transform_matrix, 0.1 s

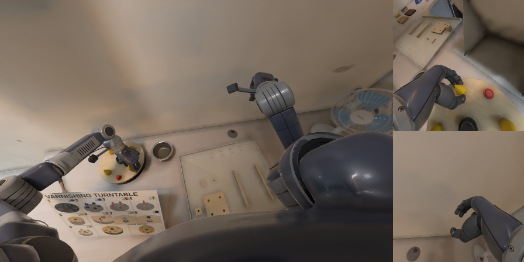R 433 -366 422, 35 -24 -91, 74 -52 42, 36, tips 15 21 124, 23 72 125, 7 72 125, -10 40 66, -22 39 59. L 415 251 90, -5 30 -95, 58 79 21, 23, tips 15 -27 124, 24 -65 125, 6 -65 125, -10 -43 56, -22 -42 51. Base. Head -17 57. Camera 100 -21 786, 52 -16 -84, -30 -95 0
right matrix: 0.571 0.745 0.346 0.433 0.821 -0.516 -0.243 -0.366 -0.002 0.423 -0.906 0.422; gripper: 0.036; thumb: 0.015 0.021 0.124; index: 0.023 0.072 0.125; middle: 0.007 0.072 0.125; ring: -0.010 0.040 0.066; little: -0.022 0.039 0.059
left matrix: -0.812 0.581 -0.053 0.415 0.543 0.785 0.298 0.251 0.215 0.213 -0.953 0.090; gripper: 0.023; thumb: 0.015 -0.027 0.124; index: 0.024 -0.065 0.125; middle: 0.006 -0.065 0.125; ring: -0.010 -0.043 0.056; little: -0.022 -0.042 0.051
base: 0.000 0.000 0.000
head: -0.305 0.996

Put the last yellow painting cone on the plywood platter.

right matrix: 0.571 0.745 0.346 0.433 0.821 -0.517 -0.243 -0.366 -0.002 0.423 -0.906 0.422; ring: -0.010 0.040 0.065; little: -0.021 0.039 0.059
left matrix: -0.814 0.578 -0.055 0.414 0.541 0.790 0.288 0.251 0.210 0.205 -0.956 0.086; gripper: 0.008; thumb: 0.017 -0.042 0.120; index: 0.023 -0.055 0.122; middle: 0.006 -0.058 0.122; ring: -0.011 -0.043 0.055
